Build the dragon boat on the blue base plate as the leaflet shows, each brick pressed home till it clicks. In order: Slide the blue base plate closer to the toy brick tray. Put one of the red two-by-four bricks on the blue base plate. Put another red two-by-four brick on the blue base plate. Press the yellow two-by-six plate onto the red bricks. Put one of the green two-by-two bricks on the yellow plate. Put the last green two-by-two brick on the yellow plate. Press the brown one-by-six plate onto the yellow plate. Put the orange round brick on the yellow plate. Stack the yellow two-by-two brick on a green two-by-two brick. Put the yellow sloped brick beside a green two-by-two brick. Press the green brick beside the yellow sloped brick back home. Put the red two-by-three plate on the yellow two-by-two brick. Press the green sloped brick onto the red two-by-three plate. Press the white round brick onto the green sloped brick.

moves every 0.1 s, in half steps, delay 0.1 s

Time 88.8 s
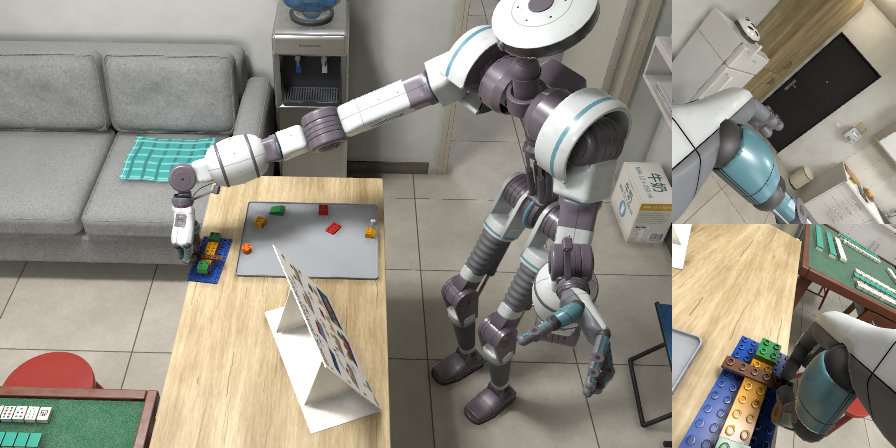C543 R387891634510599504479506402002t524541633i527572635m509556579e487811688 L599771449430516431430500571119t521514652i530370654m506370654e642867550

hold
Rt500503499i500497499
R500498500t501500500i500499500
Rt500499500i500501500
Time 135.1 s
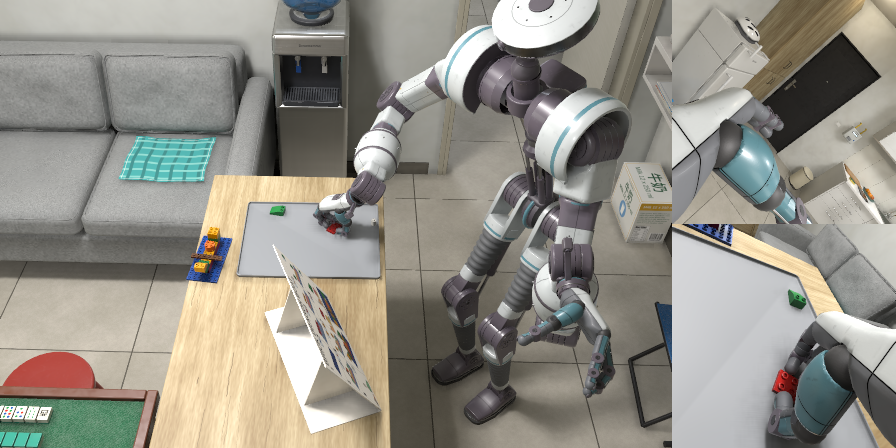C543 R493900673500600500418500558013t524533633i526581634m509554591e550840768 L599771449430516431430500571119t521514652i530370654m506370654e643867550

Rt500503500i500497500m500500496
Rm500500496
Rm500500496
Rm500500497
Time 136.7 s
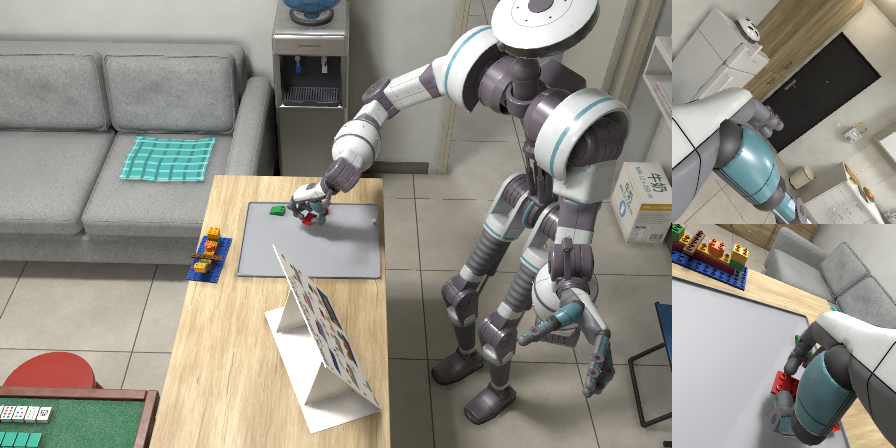C543 R468885668501600500412501547013t524534634i526580635m509556579e534834764 L599771449430516431430500571119t521514652i530370654m506370654e642867550

R402486482498484501500e461488478
R402486482498484501500e462490475
R402486482499484503500e463490472
R402488482499484503500e464490471
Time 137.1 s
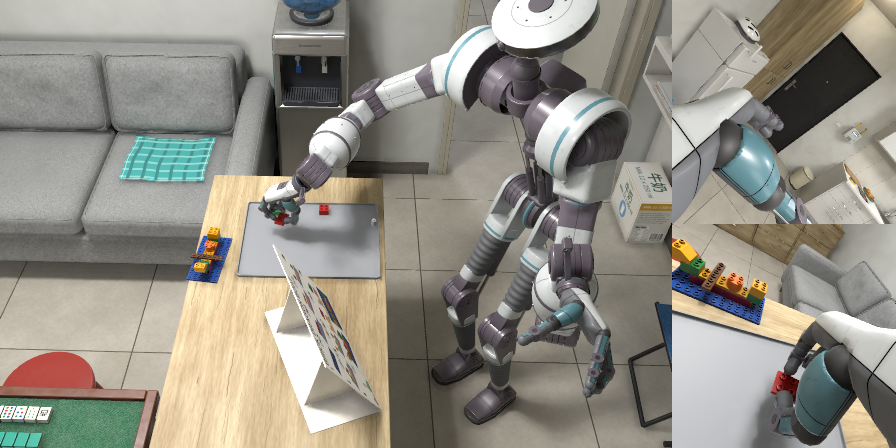C543 R446882665501600500407501536013t524534634i526580635m509556579e526832758 L599771449430516431430500571119t521514652i530370654m506370654e642867550

R402488482498484501500e462490468
R401488480498484501500e463492465
R401488480499484503500e464492463
R404488481499484503500e464492463
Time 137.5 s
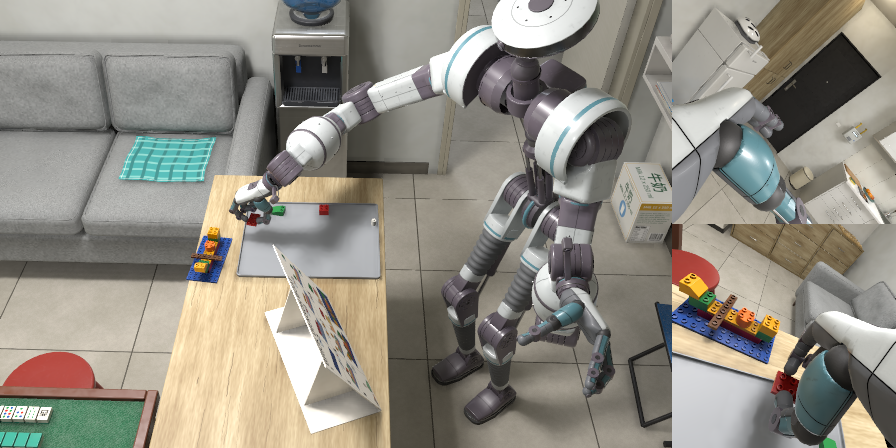C543 R425879660501600501403501525013t524534634i526580635m509556579e517830749 L599771449430516431430500571119t521514652i530370654m506370654e642867550

R407490484498486501500e466492462
R417498485498488501500e470494461
R427496487499490503500
R440502489499494503500
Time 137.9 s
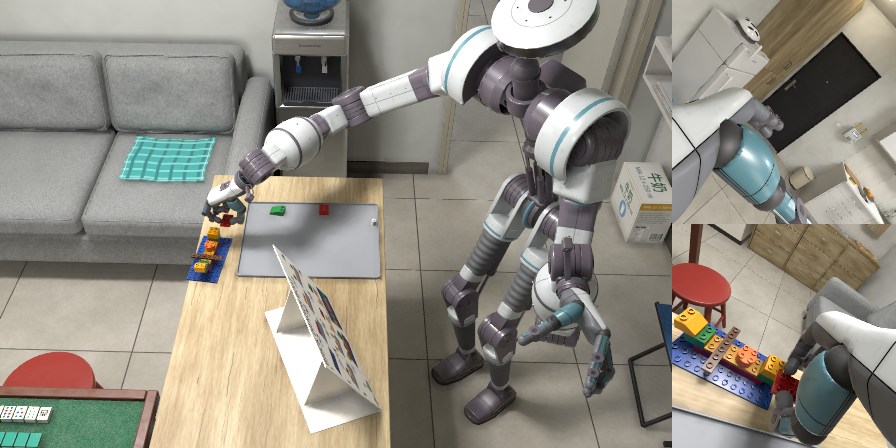C543 R406877657502600500401501515013t524534634i526580635m509556579e509828740 L599771449430516431430500571119t521514652i530370654m506370654e642867550

R454508491499496503500
R472516495
R489520497
R499516498
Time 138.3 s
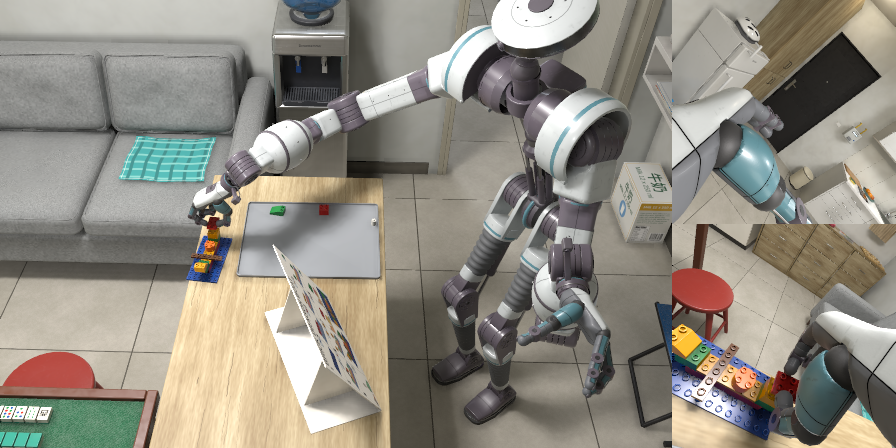C543 R399880656501600500401501513013t524534634i526580635m509556579e507828735 L599771449430516431430500571119t521514652i530370654m506370654e642867550

hold
hold
hold
R501506502494502501500
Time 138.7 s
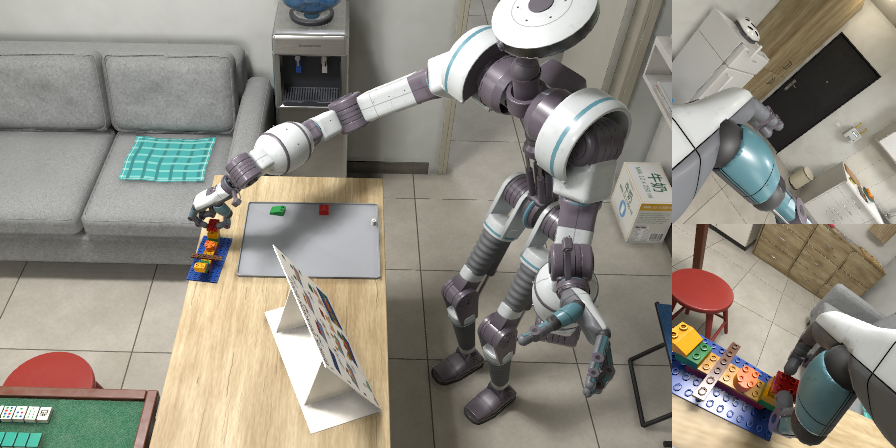C543 R399880656500600500401500514013t524534634i526580635m509556579e507829735 L599771449430516431430500571119t521514652i530370654m506370654e642867550

R500508504488504504500
R501510506488504504500
R500506504490504503500
R501508502
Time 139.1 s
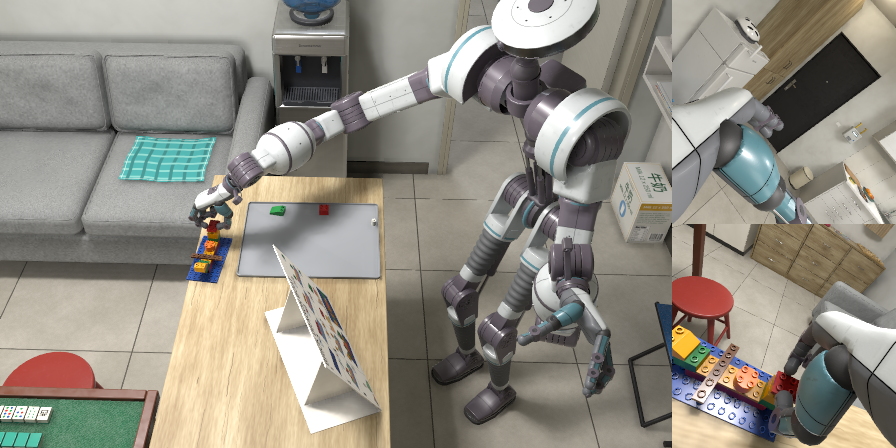C543 R399882657498600492401499516013t524534634i526580635m509556579e510830738 L599771449430516431430500571119t521514652i530370654m506370654e642867550

R502508499
R499506498
hold
hold
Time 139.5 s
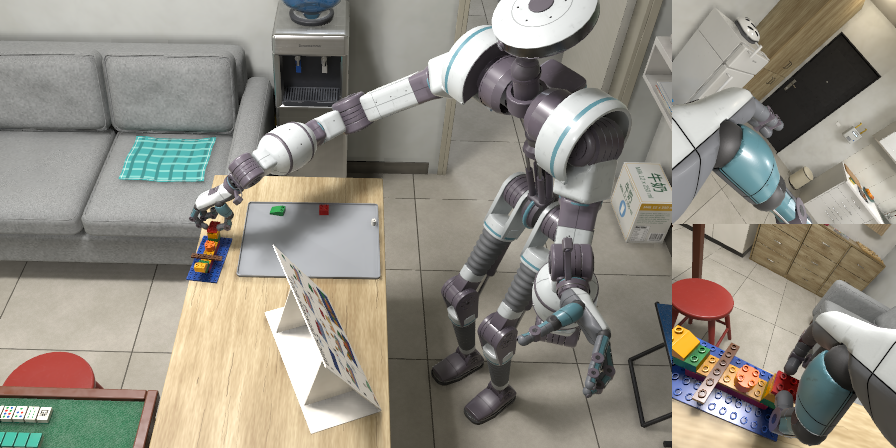C543 R399883656498600492401499517013t524534633i526580635m509556579e510831738 L599771449430516431430500571119t521514652i530370654m506370654e642867550

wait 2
R500506500t501506498i501493497
R500512500t501509497i501491496
R502516499
R502520499
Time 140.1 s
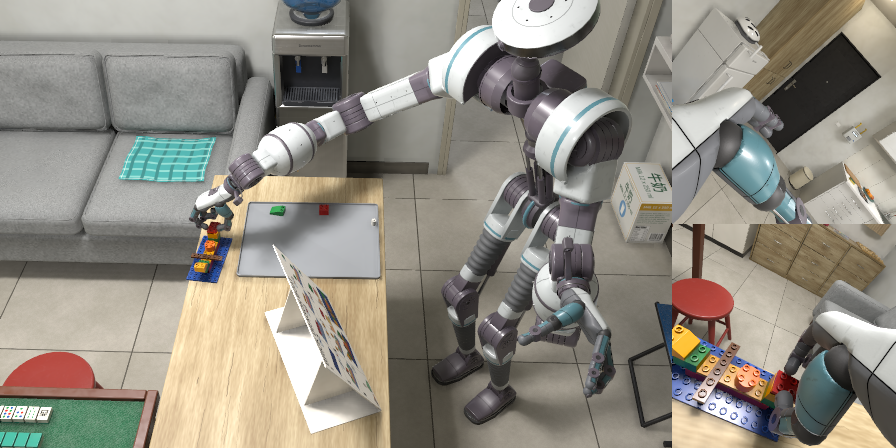C543 R399884656498600492401499517013t524534633i526580635m509556579e511831738 L600771449430516431430500571119t521514652i530370654m506370654e643867550

hold
R500514500
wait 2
R500508500
R500504500t501507498i501492497
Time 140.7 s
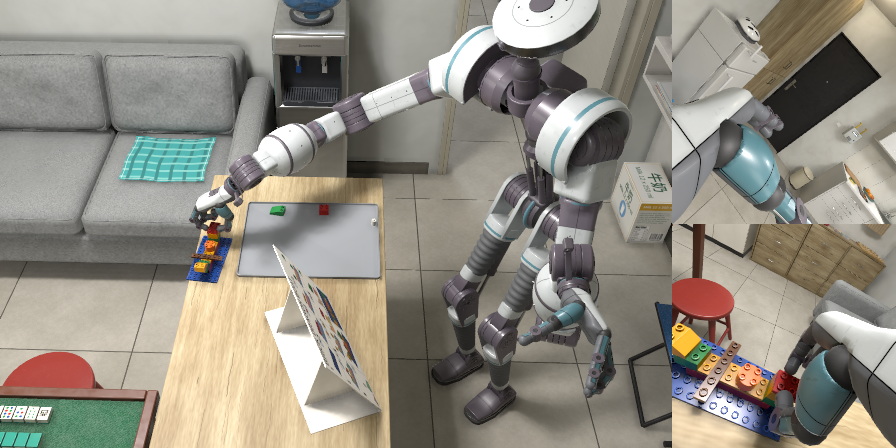C543 R399884656498600492401499517013t524534633i526581635m509556579e511831738 L600771449430516431430500571119t521514652i530370654m506370654e643867550

R500502500t500502499i500497499
R500500500t500499500i500501500
hold
Rt500498500i500501500
R500500500t500498500i500502500
Rt500497500i499504500
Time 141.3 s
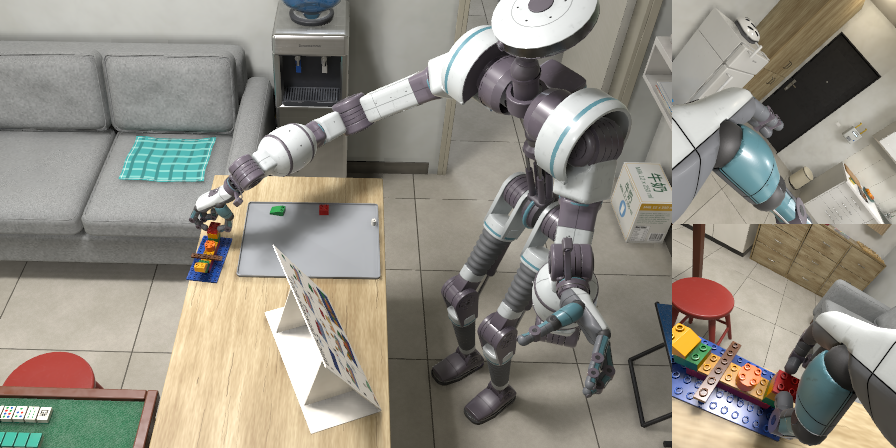C543 R399884656498600492401499517016t524532633i526582635m509556579e511831738 L599771449430516431430500571119t521514652i530370654m506370654e642867550

Rt500496500i499506500m500499504
Rm500499508
Rm500498509
R500494500m500500508
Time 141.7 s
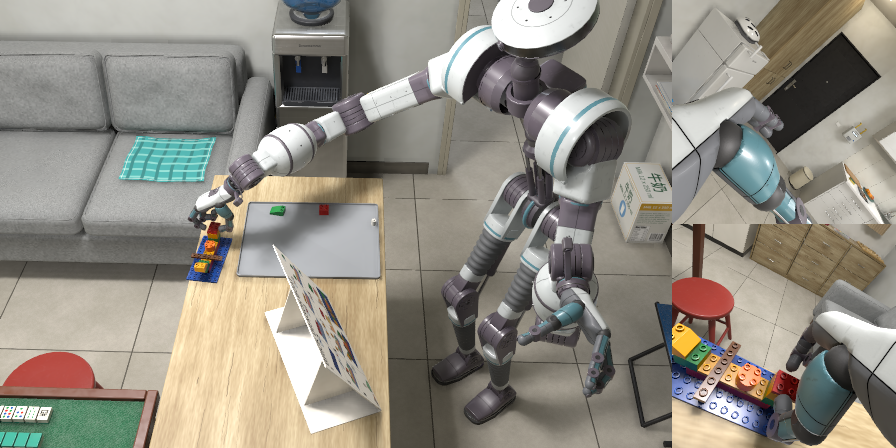C543 R399884656498600492401499517022t524529633i525588635m509554586e511831738 L599771449430516431430500571119t521514652i530370654m506370654e642867550

R502478504m500500506
R510468510497496499500
R529476528496486500500e513474559
R540490540496476500500t500497500i500502500
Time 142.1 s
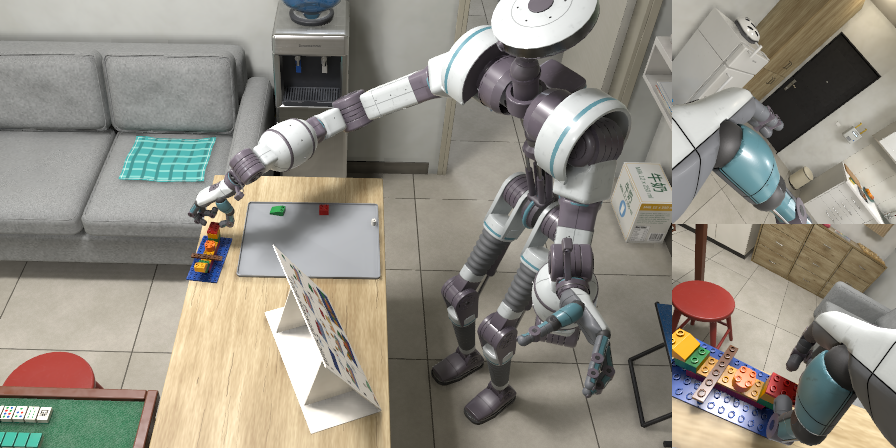C543 R402879659498600490401499512022t524528633i525588635m509554592e512828744 L599771449430516431430500571119t521514652i530370654m506370654e642867550

R538496541493470499500
R534500534490468498500m500500501
R530500531489466497500
R528502531491466496500
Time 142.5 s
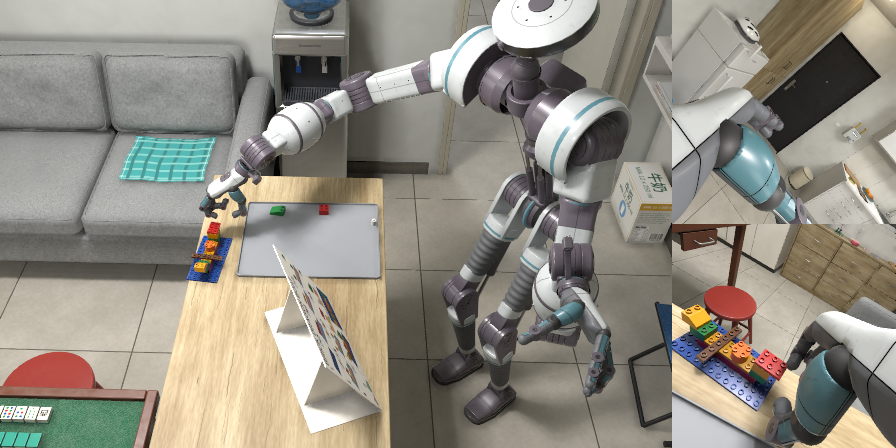C543 R410878666501599485401499489026t524526633i525590635m509554593e518820760 L599771449430516431430500571119t521514652i530370654m506370654e643867550

R529502532492466498500
R529502532489466497500
R529502532489466497500
R529502532491466496500
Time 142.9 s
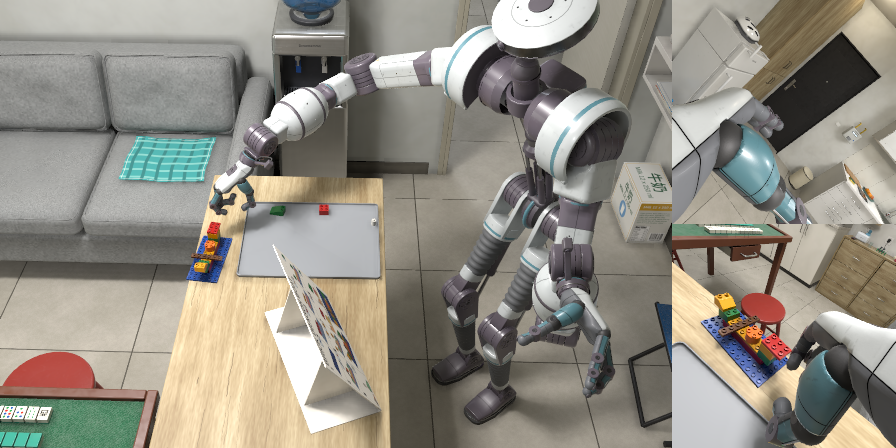C543 R417879673507598480407499464026t524526633i525590635m509554593e521810771 L599771449430516431430500571119t521514652i530370654m506370654e643867550

R529504532492466493500
R526504531492466493500
R525504530492466493500
R526504531493466495500
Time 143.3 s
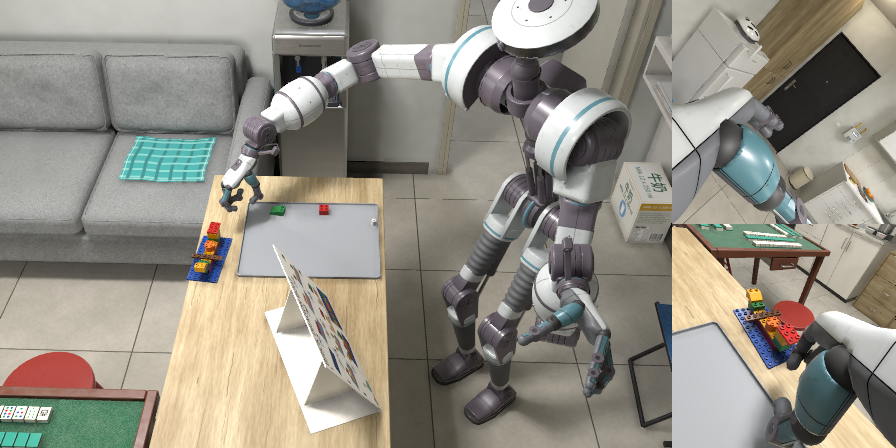C543 R423879679516596478419500441026t524526633i525590635m509554593e523804777 L599771449430516431430500571119t521514652i530370654m506370654e643867550

R529506530492466493500
R529506530494466492500
R529508528494466492500
R528508526494466492500
